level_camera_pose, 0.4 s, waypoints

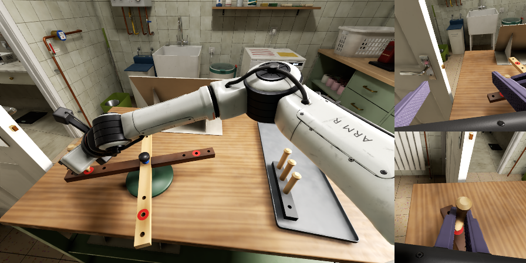R -351 357 309, -72 63 28, 35 -2 94, 16. L -492 170 159, -11 42 90, 99 0 13, 128. Base. Camera 501, 0 63 78, 100 0 0
R412589327428563528535498594016 L377543290489542590599500513128 B500500500

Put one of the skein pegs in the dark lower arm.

R412593327428563528535498594000 L377543290489542590599500512128
